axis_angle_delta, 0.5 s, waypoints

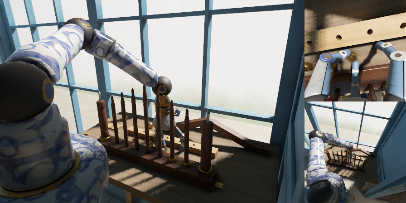R 515 -48 17, 1 -3 -100, -64 -77 2, 55, tips 0 -23 147, 55 31 147, -18 11 146. Base. Camera -115 -400 473, 79 51 -34, 53 -85 -4

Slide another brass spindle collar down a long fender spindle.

position: 0.0 -0.1 4.9; rotation: -0.01 -0.01 1.00 2.0; gripper: 4.0; thumb: 0.0 0.4 -0.1; index: 0.0 0.0 0.0; middle: 0.4 -0.7 -0.3
